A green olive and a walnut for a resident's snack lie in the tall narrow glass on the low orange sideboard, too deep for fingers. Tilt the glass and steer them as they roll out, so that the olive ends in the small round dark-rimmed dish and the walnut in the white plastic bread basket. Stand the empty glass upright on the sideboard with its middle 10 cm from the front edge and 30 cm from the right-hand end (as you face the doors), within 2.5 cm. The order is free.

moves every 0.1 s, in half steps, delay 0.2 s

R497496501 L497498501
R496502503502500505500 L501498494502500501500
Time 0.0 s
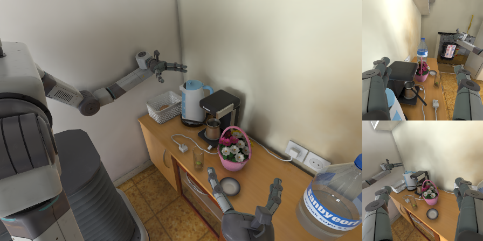C540 R527601311519507598596517480126t500425646i512574647m488574647e431633269 L483604459570507428428501430126t500575645i512426647m488426647e371627445

R494510508506500514500 L506500483508498502500t500499500i500501500m500501500
R489522517513498529500t500506500i500494500m500494500 L517504466516494504500t500494500i500506500m500506500
R485536526518498545500t500512500i500489500m500489500 L527508446524492505500t500488500i500512500m500512500
R480548535521498557500t500511500i500489500m500489500 L536510431530490508500t500488500i500512500m500512500
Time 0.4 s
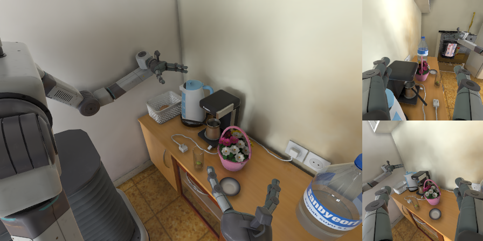C540 R526603313518505598594528481126t500426646i512572647m488572647e429634270 L485605456571512430429504429126t500573646i512428647m488428647e371627444

R478556540523498567500t500509499i500490499m500490499 L541512422533490510500t500490500i500509500m500509500e505504489
R475556541523498571500t500507500i500489500m500489500 L542514420535490511500t500498501i500502501m500502501e509502491
R475560541521498575500t500506500i500489500m500489500 L544514417538488510500t500486502i500511502m500511502e514498494
R475556541517498573500t500506500i500488500m500488500 L538514423538490510500t500502499i500502499m500502499e518494500
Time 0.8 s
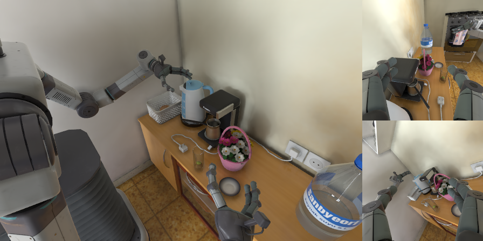C540 R522615321516497599571569490101t500440646i512557647m488557647e421636274 L493609440574532440434516427103t500561646i512440647m488440647e371628442

R476554544515500574500t500506500i500490500m500490500 L532516427538494510500t500501499e523488503
R476554544513500573500t500507500i500496500m500496500 L521518439535500511500t500497500i500503500m500503500e527484509
R474554543511500572500t500508500i500497500m500497500 L511518450535508511500t500500499i500498499m500498499e529480514
R474554543509502572500t500501500i500499500m500499500 L504522460535512511500t500501499i500498500m500498500e527480518
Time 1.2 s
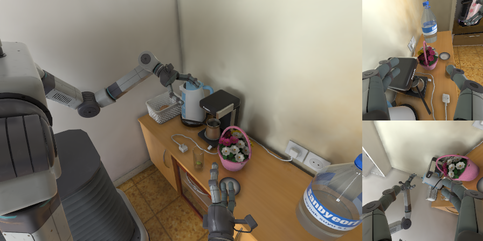C540 R518627330518495598525597501082t500447646i512546647m488546647e413636277 L501613425573551455435531430097t500558646i512444647m488444647e375626443

R475554546508502573500t500507500i500490499m500490499 L500522464535514511500e529478519
R476550544505504572500t500500499i500499500m500499500 L496520467534514512500e529478514
R477550542503504571500t500502500i500499500m500499500 L496520467534516512500
R476552544503506571500t500502500i500503500m500503500 L496520462534516512500
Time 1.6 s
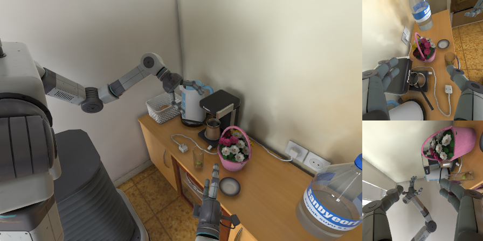C540 R513639339522499598473596507070t500453646i512541646m488541646e406635279 L501619418564567464427541445100t500559645i512442647m488442647e380622446

R475554546503506571500i500502500m500502500e482498505 L495524464534516512500
R473556549500508572500t500502500e484498505 L497524465534516512500e538460523
R475556550498508572500e490498502 L497522465534516512500e539452528
R476558553495510573500 L498518468532514512500e540448527
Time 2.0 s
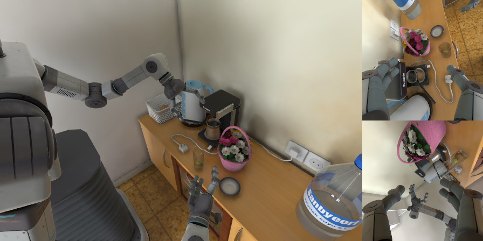C540 R508651349524509597430570511072t500455646i512543647m488543647e402634279 L501625410554580475418545465100t500559645i512442647m488442647e387616449

R474562556494514575500 L496520467530514511500e539450520
R474558552495514569500 L496516476522512509500e533458514
R475554550494514562500 L497508483515508505500e525470508
R482544540494510548500 L497504492507504504500e514482503
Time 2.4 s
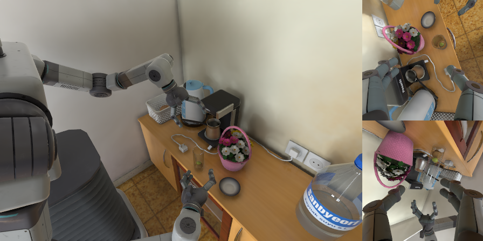C540 R503665360523525594405526517072t500455646i512544647m488544647e401634279 L501630405546588489412544484100t500559645i512442647m488442647e394606454

R488530530495508533500 L497498496504502502500
R493514514497504519500
R495502506498502508500
hold
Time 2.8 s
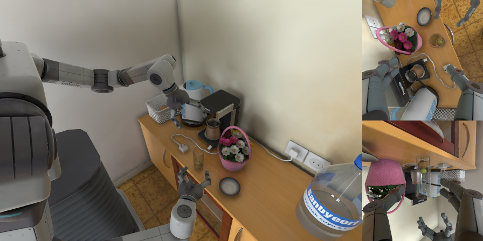C540 R501672366521534592402501522072t500455646i512544647m488544647e402634280 L500631403544589492411543487100t500559645i512442647m488442647e396604454

R498496499
hold
hold
hold
R497494501 L496496500
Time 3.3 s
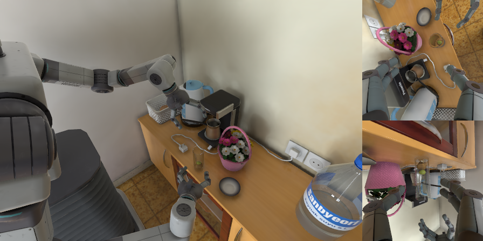C540 R501672366521534592402500522072t500455646i512544647m488544647e402634280 L500630403544589491411543487100t500559645i512442647m488442647e396604454

L496494500
hold
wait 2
R501500507t500503500i500497500m500497500
R501504516t500505500i500495500m500495500
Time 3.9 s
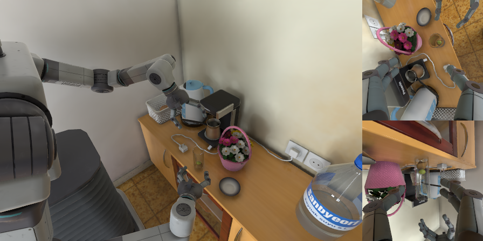C540 R501672366521534592402500522072t500455646i512544647m488544647e402634280 L500630403544589491411543487100t500559645i512442647m488442647e396604454

R504508529
R506514537t500503500
R508514538t500511498i500492499m500492499
R508512538t500503500i500497500m500497500
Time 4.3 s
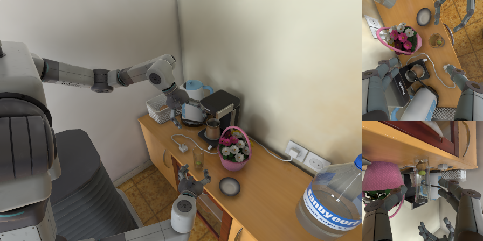C540 R502674372521534592402500522063t500459646i512539647m488539647e404636283 L500630403544589491411543487100t500559645i512442647m488442647e396604454

R507510535t500499500i500501500m500501500
R505508531
R505504531
R505502529
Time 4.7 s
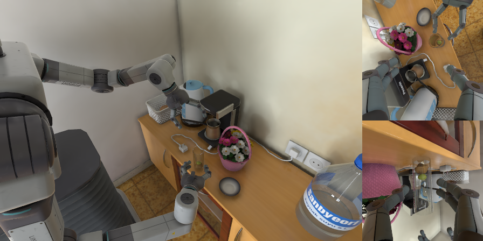C540 R504677379521534592402500522059t500462645i512537646m488537646e408637287 L500630403544589491411543487100t500559645i512442647m488442647e396604454

R505502527
R503502526
R501502521
R502500514
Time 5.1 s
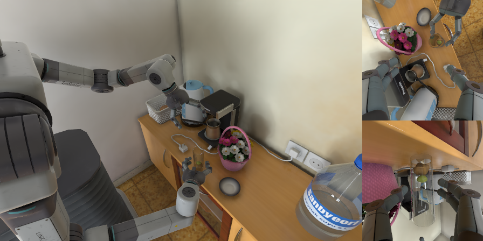C540 R505678385521534592402500522061t500461645i512538646m488538646e410638290 L500630403544589491411543487100t500559645i512442647m488442647e396604454

hold
hold
hold
Rt500505500i500495500m500495500
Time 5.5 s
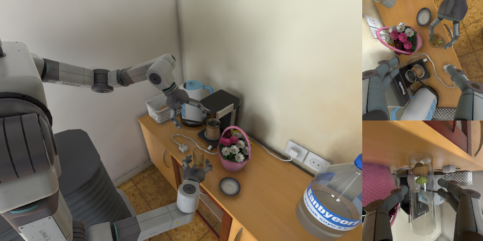C540 R505679387521534592402500522061t500461645i512538646m488538646e411639291 L500630403544589491411543487100t500559645i512442647m488442647e396604454

hold
Rt500505500i500495500m500495500
Rt500505500i500495500m500495500
Rt500505500i500495500m500495500
Rt500499500i500495500m500495500
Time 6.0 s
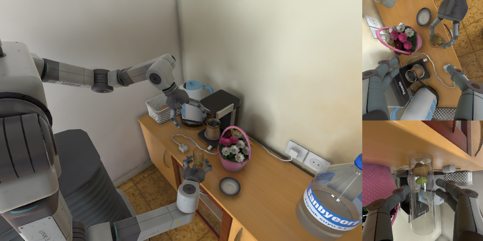C540 R505679387521534592402500522050t500466645i512533647m488533646e411639291 L500630403544589491411543487100t500559645i512442647m488442647e396604454

Rt500498500i500495500m500495500
Ri500501500m500495500
Ri500501500m500495500
Rt500501500i500499500m500499500
Rt500512498i500491498m500493498
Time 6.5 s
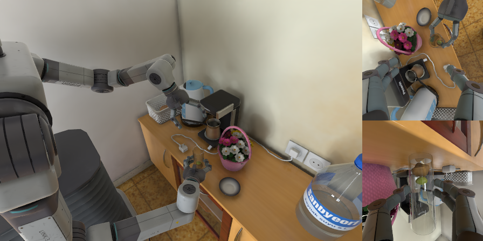C540 R505679387521534592402500522047t500465646i512531647m488527647e411639291 L500630403544589491411543487100t500559645i512442647m488442647e396604454

Rt500522494i500483496m500486496
Rt500528490i500479494m500480493
Rt500527491
R498492499t500527491i500479494m500478493
R497480496e500502500
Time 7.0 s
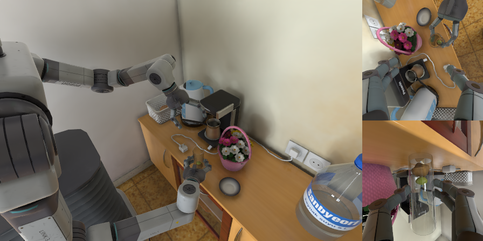C540 R505679387521534592402500522041t500469645i512528646m488526646e411639291 L500630403544589491411543487100t500559645i512442647m488442647e396604454

R497464492e498500495
R496452485e498498486
R496448485
R495458487
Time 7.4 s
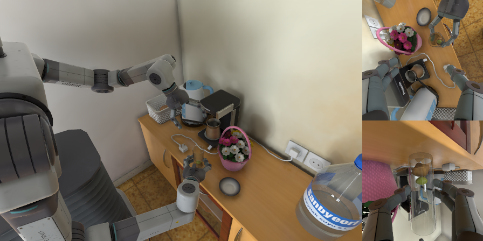C540 R505675386521534592403500522041t500469645i512527646m488526646e410638289 L500630403544589491411543487100t500559645i512442647m488442647e396604455

R496472494
hold
hold
hold
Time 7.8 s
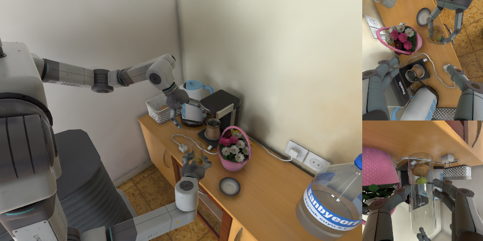C540 R505668383521534592403500522041t500469645i512527646m488526646e409638286 L500630403544589491411543487100t500559645i512442647m488442647e396604454

R500494500
R500492500e506510501 L498494499e505508503
Re505520498 Le513518506
Re506532496 L497496501e517528511
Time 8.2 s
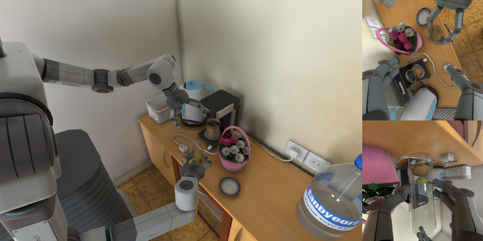C540 R505667384521534592402500522041t500469645i512527646m488526646e409638286 L500630403544589491411543487100t500559645i512442647m488442647e397604455

Re507538495 L499492502e522534513
R498492499e508542493 Le527538513
Re508544493 Le530538512
Re510542494 L496494498e528538512
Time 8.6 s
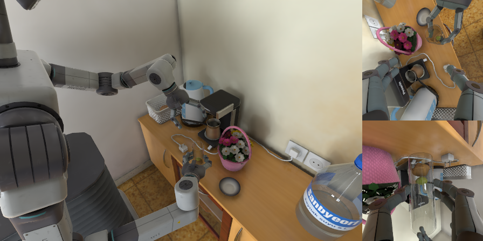C540 R505668384521535591403500522041t500469645i512527646m488526646e410645285 L500630404544589491411543487100t500559645i512442647m488442647e401611457

R498494499e511540496 L496496498e527536509
R498496499e510534498 L498496499e523528507
R497498501e509526500 L498498499e518522505
Re508514502 Le508512502
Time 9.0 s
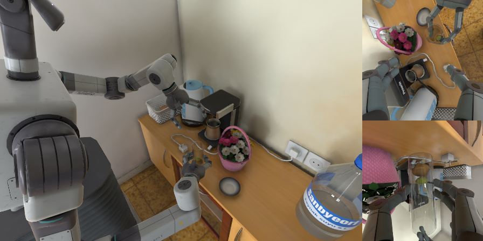C540 R505668383521535591403500522041t500469645i512527646m488526646e411653283 L500630404544589491411543487100t500559645i512442647m488442647e406619459

hold
R498496499
hold
hold
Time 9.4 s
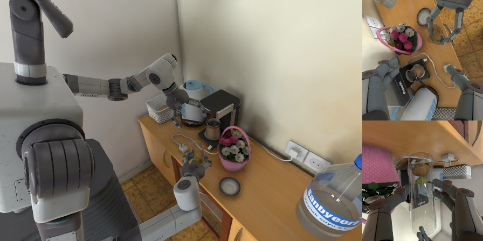C540 R505667383521534592402500522041t500469645i512527646m488526646e411655283 L500630403544589491411543487100t500559645i512442647m488442647e408620460

hold
R505500494499498497500
R516500486496498491500
R532502476491498482500
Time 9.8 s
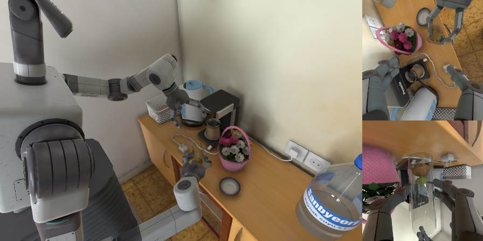C540 R505668383521534592402501522041t500469645i512527646m488526646e411655283 L500630403544589491411543487100t500559645i512442647m488442647e408620460

R546504467488498476500
R557506459488498471500 L502498496500500496500
R561506455485498468500e536502487 L507502490497502492500
R563502451483498467500e538500488 L515506479496506485500
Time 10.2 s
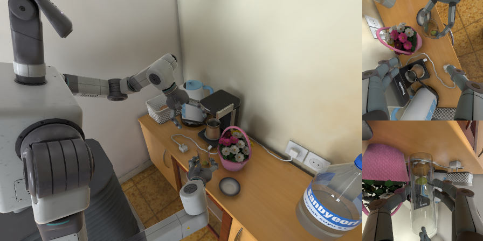C540 R514669377525538589404518519041t500469645i512527646m488526646e417655279 L501630403545589491411544487100t500559645i512442647m488442647e407620459

R562500453483498467500 L524510470497508479500
R562500453483498467500 L531512462496510473500
R565500452483498467500 L536516455494512468500e487520495
R561498455485498468500 L538518456495512466500e487510503
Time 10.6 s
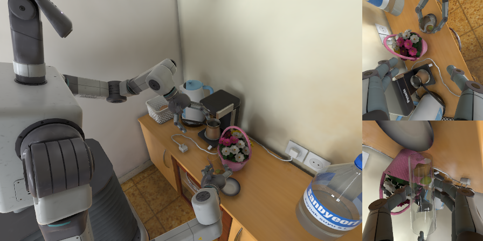C540 R528671366533541585411543514041t500469645i512527646m488526646e424654276 L506633397556581486417556490100t500559645i512442647m488442647e406624458

R560498456483498467500 L538518456495512466500e491502509
R553500462483498467500 L537518454495512466500e495500506
R545500469483498467500 L536522455494512468500
R534504477481496466500 L533526456494512468500
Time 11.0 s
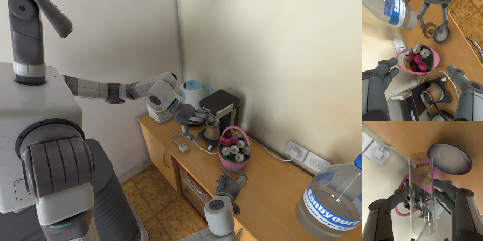C540 R541671357541542581423563506041t500469645i512528646m488526646e431654274 L515636387573565479432573495100t500559645i512442647m488442647e404624459

R524508483479496467500 L527532460494510468500
R517510488478494469500 L523536460494510468500
R513510491480494469500e502502505 L520538461493512470500
R512510495480496469500 L519538463495512470500
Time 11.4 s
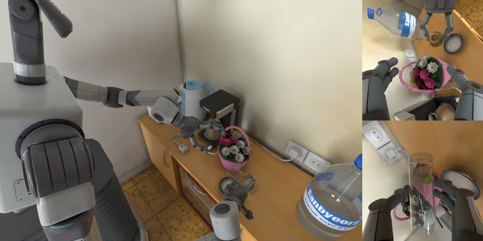C540 R548673353548543576440580493041t500469645i512528646m488526646e433653272 L522643378583547470450587496100t500559645i512442647m488442647e401631455

R511510496480496468500 L519540463495510470500
R509508496480494468500 L519542463495510470500
R509508496480494469500 L519538463495510470500e499526462
R508506497482496473500 L517534466496508473500
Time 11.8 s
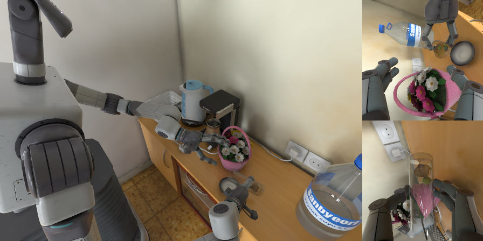C540 R551676352555542572460589479041t500469645i512528646m488526646e432653273 L527652370588527462469595496100t500559645i512442647m488442647e399636449

R505506498483496476500 L514532471497508476500
R503502499488498480500 L510520480497506483500
R500500500491498487500 L505514487497504487500
L500504491
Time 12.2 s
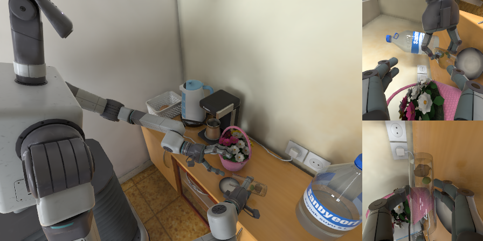C540 R553678352560540569477591467041t500469645i512528646m488526646e431653273 L530658364589512456485599495100t500559645i512442647m488442647e400639443

L499500497
hold
hold
R500496500499500493500 L501500498
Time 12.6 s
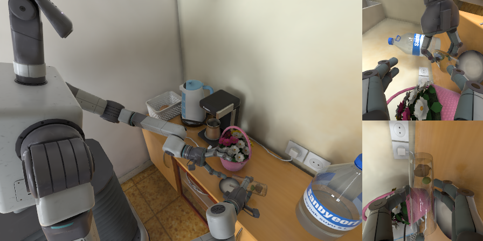C540 R553678352561540569479591465041t500469645i512528646m488526646e431653273 L531659363589509456487599494100t500559645i512442647m488442647e401640441

R500496500496500487500 L507506495
R498498499492500480500 L513512491
R498496499489500474500 L516514490
R496498498489500472500 L516516490
